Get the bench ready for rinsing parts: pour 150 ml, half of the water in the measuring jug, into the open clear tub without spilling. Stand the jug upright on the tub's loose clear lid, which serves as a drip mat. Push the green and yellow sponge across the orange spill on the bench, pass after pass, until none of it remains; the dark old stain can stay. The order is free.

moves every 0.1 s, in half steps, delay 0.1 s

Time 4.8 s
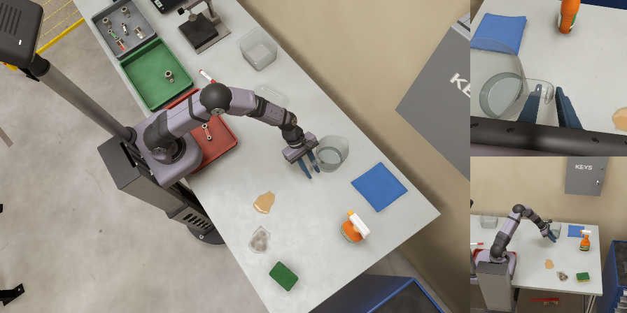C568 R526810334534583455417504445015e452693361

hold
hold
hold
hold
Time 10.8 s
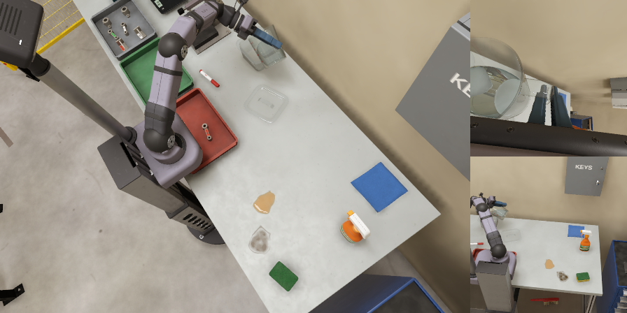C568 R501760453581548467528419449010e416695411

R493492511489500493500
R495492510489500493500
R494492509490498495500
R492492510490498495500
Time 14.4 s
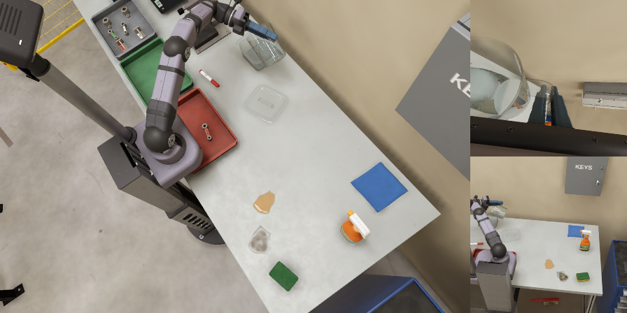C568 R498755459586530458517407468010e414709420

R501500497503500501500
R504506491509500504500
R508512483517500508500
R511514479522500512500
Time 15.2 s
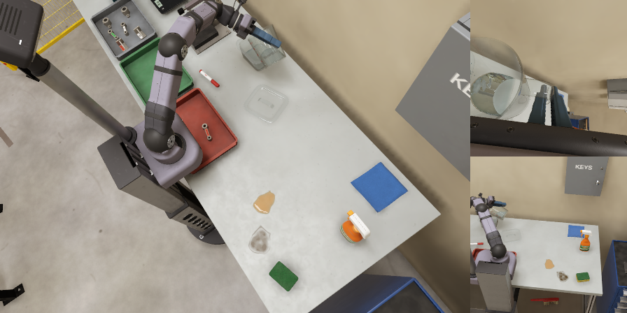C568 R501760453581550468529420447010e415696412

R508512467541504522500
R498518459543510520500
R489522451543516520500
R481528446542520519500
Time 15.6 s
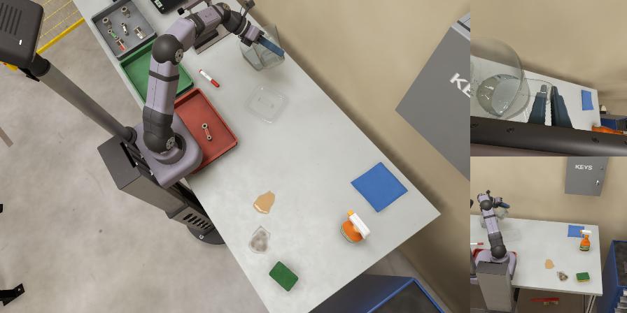C568 R502764443569571484535449422010e417680396

R475530445541522517500
R470538443540526515500
R467544445539528514500
R463546448537530510500
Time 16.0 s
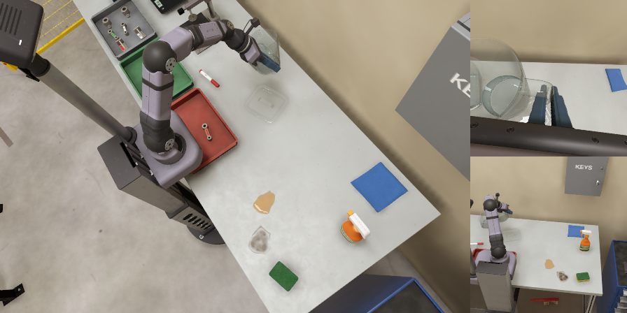C568 R496771433560580495525475406010e415674386

R460544447535534507500
R459544441531538504500
R456548436525540503500
R454556429515544502500
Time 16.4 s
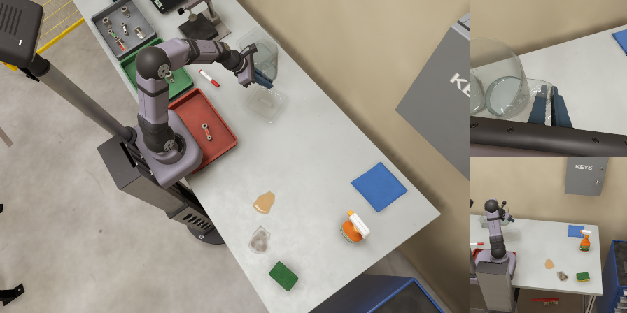C568 R488781421556583500500499400010e412670379

R456564428506544501500
R463568440502538499500
R473568456502528499500
R481556469503520501500
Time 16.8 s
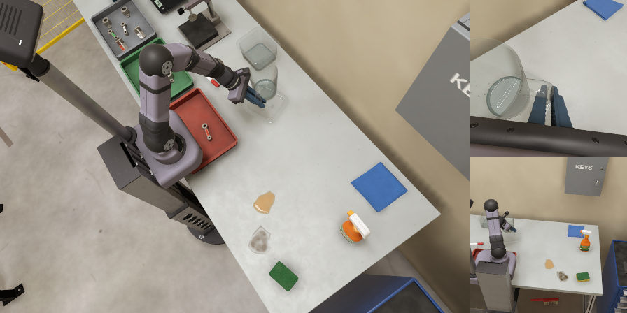C568 R480795407555582486471503404010e414671382

R487542482501512502500
R493522493
R497506499502502499500
hold
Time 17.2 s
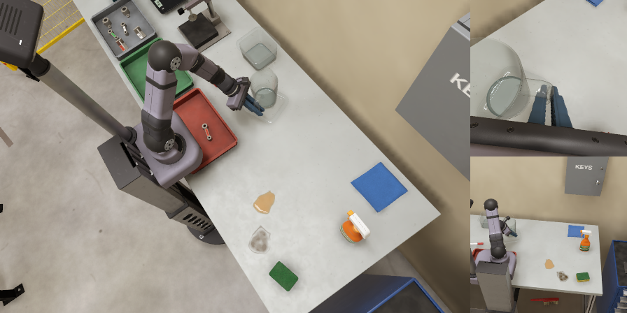C568 R477803403553583482464503407010e418676388

hold
hold
hold
R500498500503500498500
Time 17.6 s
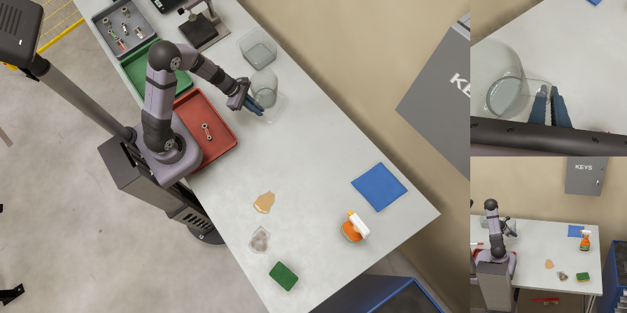C568 R477803403553583482464503407010e418676388

R500500500
R500502500
R499506503
R499506503
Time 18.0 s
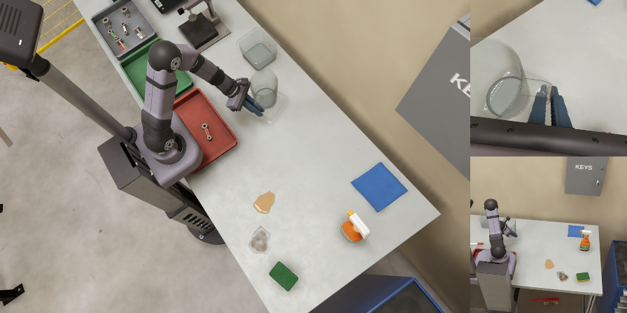C568 R477803403553583483464504407010e418676389

R501506502
R500506500
R500508500
R498508501
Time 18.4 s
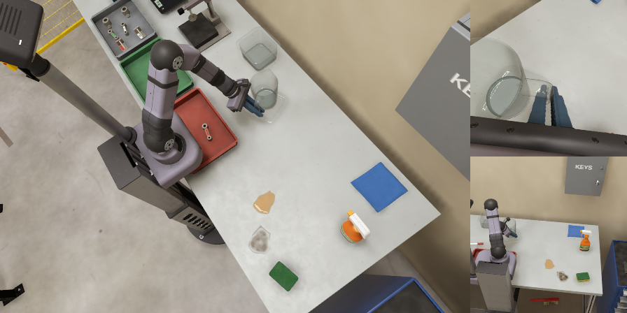C568 R478805403553583482464504407010e419677390

R500498500
hold
hold
hold
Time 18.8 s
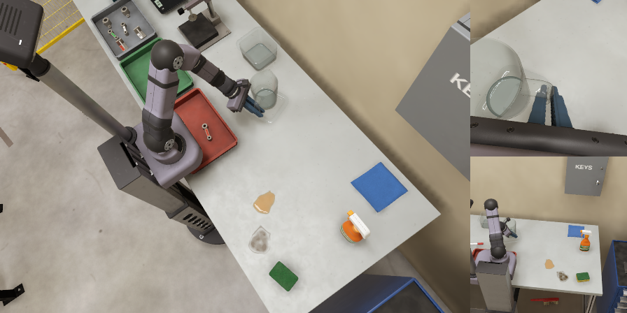C568 R478805403553583483464504407010e419677390

hold
hold
R500500500500500500519
hold
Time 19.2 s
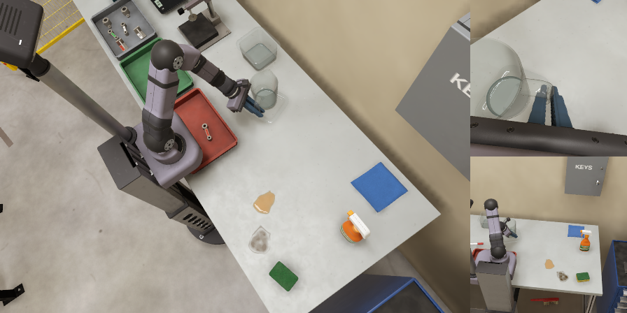C568 R478805403553583483464504407010e419677390

R498500501
hold
hold
hold
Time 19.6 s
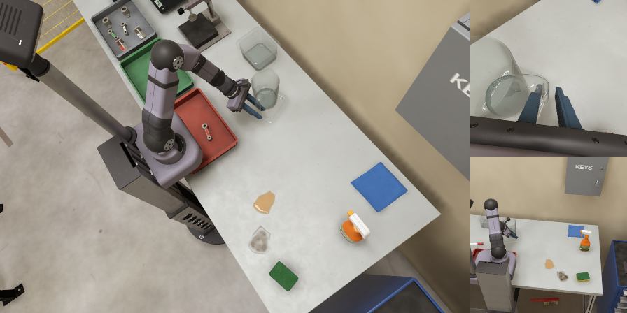C568 R477805404553583483464504407029e419677390

hold
hold
R500500500500500500471
hold
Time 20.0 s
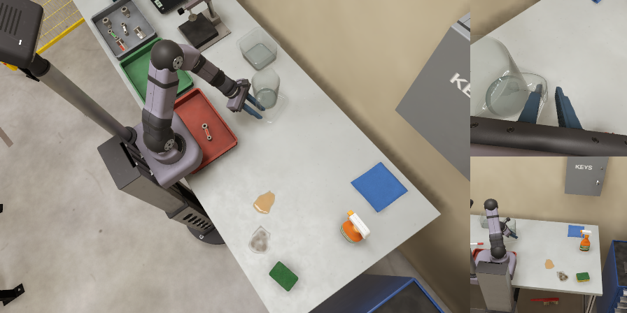C568 R477805404553583483464504407027e419677390

hold
hold
hold
hold
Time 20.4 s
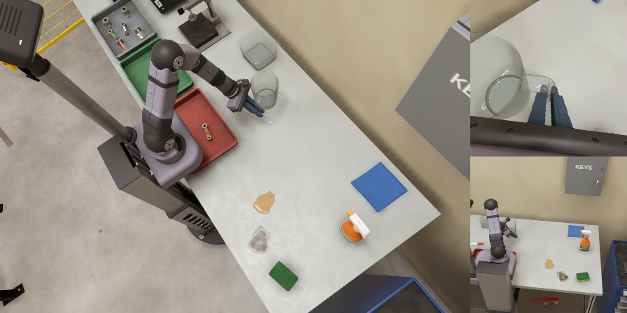C568 R477806403553583482464503407010e419678390

R501496502
R501492502
R500488500
R500484500
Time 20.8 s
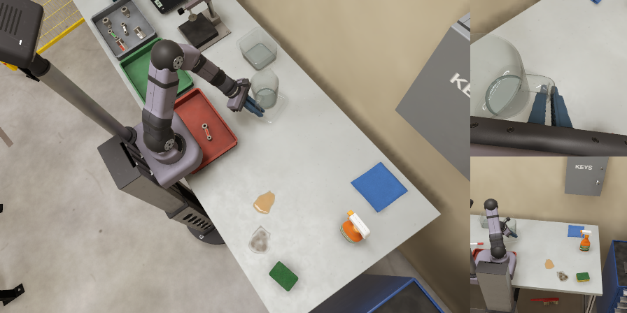C568 R478805404553583482464503407010e419677390

R500484500
R498488501
R498494501
hold
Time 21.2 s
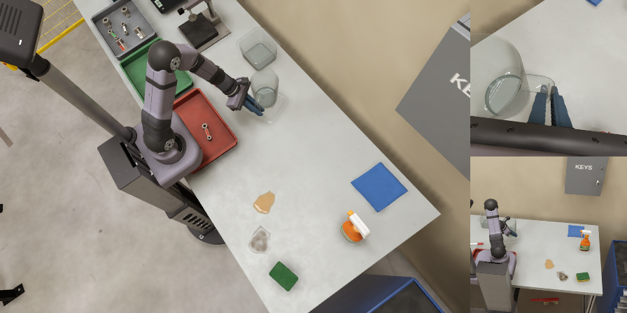C568 R477802403553583482464503407010e418676388

hold
R496502500498500504500
R490506499495500508500
R493504500497500507500
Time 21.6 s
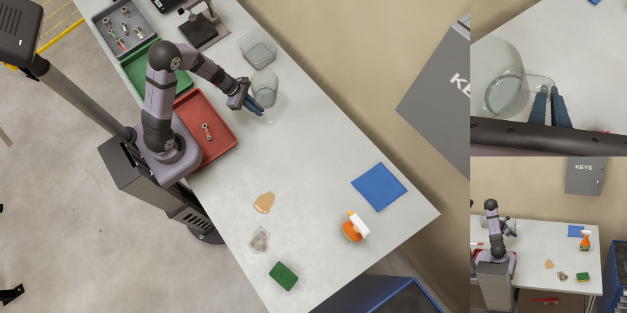C568 R477803403551584481464501407010e418676389

hold
hold
hold
R501498502
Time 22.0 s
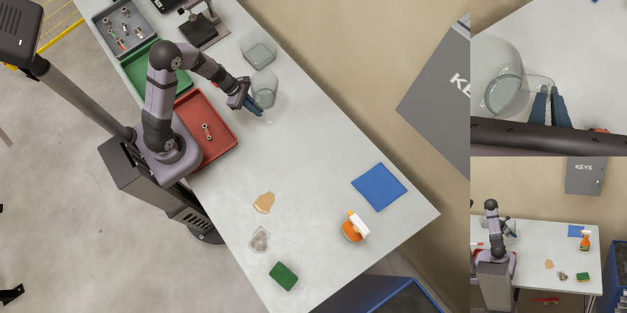C568 R476803403549584479464499407010e418676389

R504500502
R505504504
R505506504
R502506503
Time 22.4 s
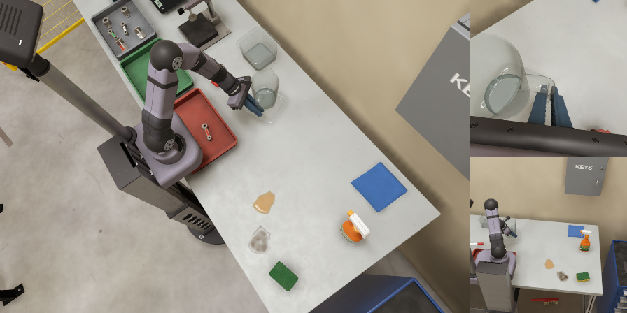C568 R477804404549584479464499407010e419677390

R501506502
R501506502
R500508500
R497498499
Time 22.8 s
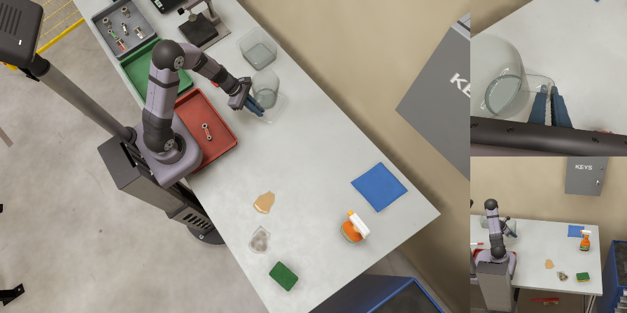C568 R477806404550584480464499407010e420678390

hold
hold
hold
hold
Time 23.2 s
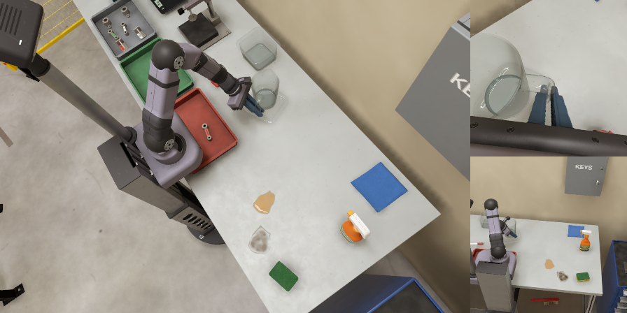C568 R477805404550584480464499407010e420678390

hold
R500500500500500500519
hold
hold
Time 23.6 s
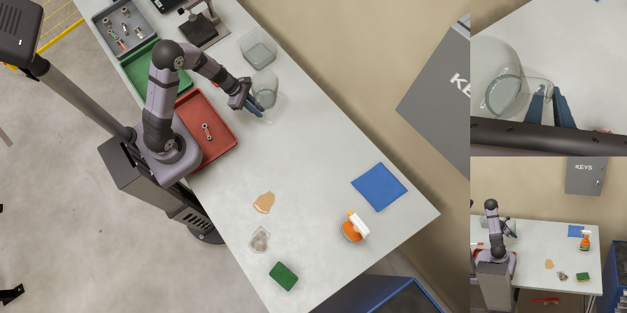C568 R477805404550584480464499407029e420678390

hold
hold
hold
hold
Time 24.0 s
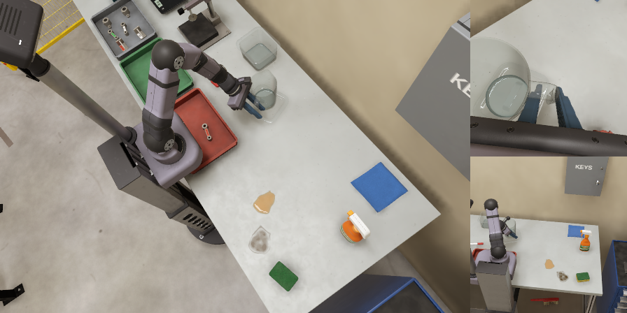C568 R477805404550584480464499407029e420678390

hold
R500500496
R496500490
R498500492
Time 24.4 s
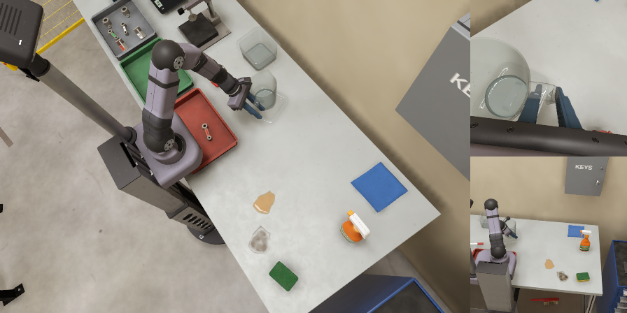C568 R477805403550584480464499407029e420678390

hold
hold
hold
R486476504
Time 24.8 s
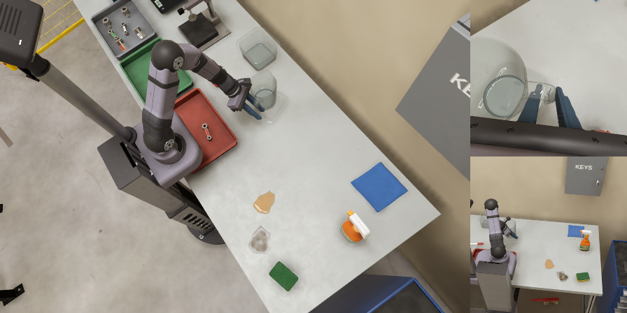C568 R477805403550584480464499407029e420677390

R471452511
R460436515
R459430513
R467420511
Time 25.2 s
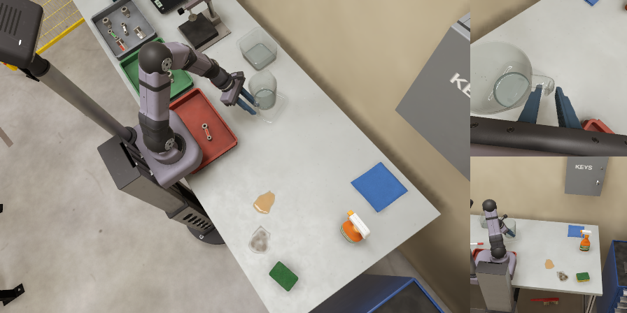C568 R471795405550584480464499407029e413672385

R476410503
R488402496
R505404485498504501500
R539426464498506501500
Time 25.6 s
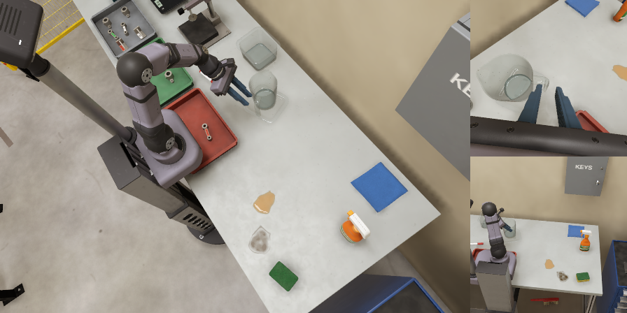C568 R466775406550584480464500407029e402665372

R573450443500508500500
R588466429500510500500
R587472423499510498500
R580474416499510498500
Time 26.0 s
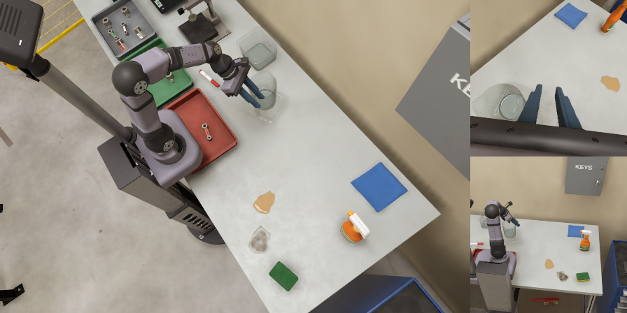C568 R481765393548585477458499409029e401664364

R574478410499510498500
R571484405499508498500
R564490402499508498500
R557494397498508497500
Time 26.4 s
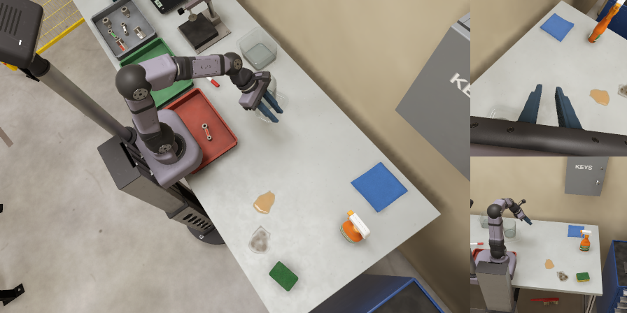C568 R497761374546585475453499412029e404664361

R551498391498508497507
R544504388499508498500
R539510387499508498510
R531516387499508498500
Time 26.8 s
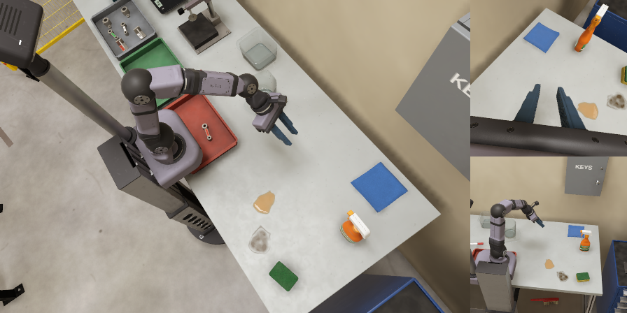C568 R507761351545585472448500415044e408664358

R526520386499508498508
R519526385499506498500
R512530385497506499507
R505534386497506499500
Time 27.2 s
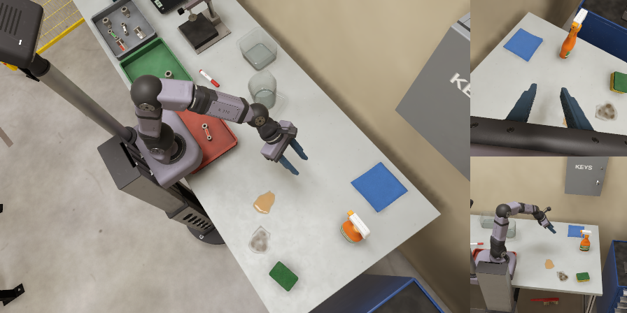C568 R512766323544584469443500418058e415666352

R501536387499506498507
R493540389500506500500
R488542388500506500507
R482546391499506498500
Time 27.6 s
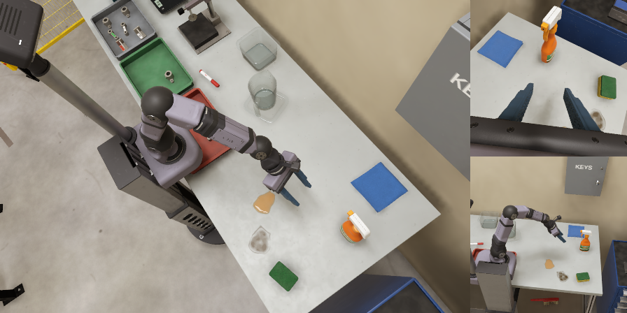C568 R511773303543584468440500420073e420668346

R479546393499506498507
R473548395
R469548397498504501506
R464550400498506501500
